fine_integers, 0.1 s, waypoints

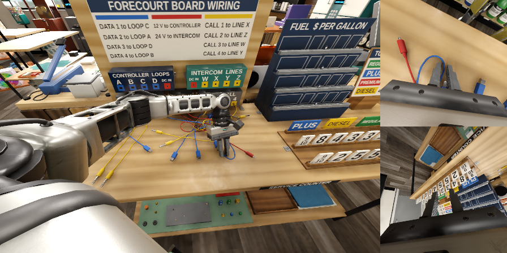R 445 -330 241, 64 0 -77, 0 100 0, 27. L 465 102 15, -31 -35 -88, -75 66 0, 14. Base. Head 32 43. Camera 111 43 471, 62 38 -68, 52 -85 0
44482,-32989,24131,20,24461,-9,2748,46527,10193,1538,11040,-24388,2753,1439,0,0,0,5510,7500

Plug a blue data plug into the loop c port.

44507,-33045,24132,21,24461,-9,2748,46496,10183,1621,11000,-24405,2747,39,1,-1,-3,5487,7500
